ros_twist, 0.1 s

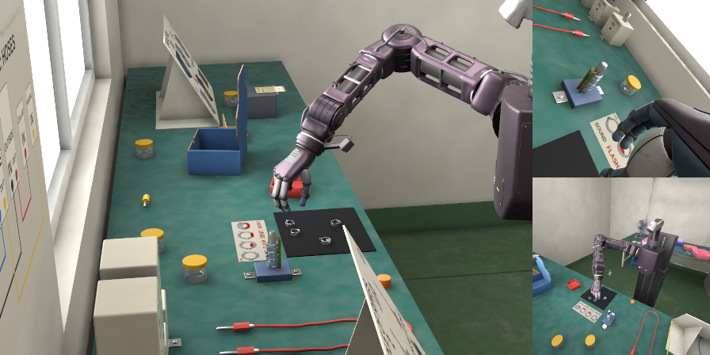R 523 -81 95, -1 -1 -100, 75 66 -1, 30, tips 12 18 105, 20 61 105, 5 61 105, -8 34 55, -18 33 50. Base. Camera 332 1583 819, 14 -92 -37, -99 -14 -2

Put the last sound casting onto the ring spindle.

twist: {linear: {x: -0.010, y: -0.144, z: -0.135}, angular: {x: 0.07, y: -0.07, z: -1.17}}
gripper: {position: 0.031}
thumb: {thumb_x: 0.000, thumb_y: 0.000, thumb_z: 0.000}
index: {index_x: 0.000, index_y: 0.000, index_z: 0.000}
middle: {middle_x: 0.000, middle_y: 0.000, middle_z: 0.000}
ring: {ring_x: 0.000, ring_y: 0.000, ring_z: 0.000}
little: {little_x: 0.000, little_y: 0.000, little_z: 0.000}
cmd_vel: {linear: {x: 0.000, y: 0.000}, angular: {z: 0.00}}
